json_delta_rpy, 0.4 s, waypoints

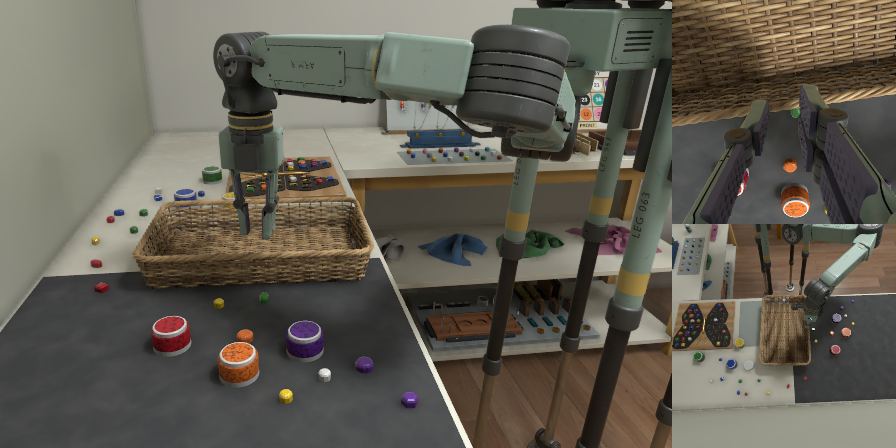R 682 -93 114, 0 -1 -100, -88 48 -1, 25. Base. Camera 868 635 437, -37 -84 -40, -92 40 0

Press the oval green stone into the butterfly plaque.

{"arm": {"position": {"x": 6.8, "y": 44.7, "z": -16.2}, "rotation": {"roll": 0.2, "pitch": 0.1, "yaw": 9.4}}}
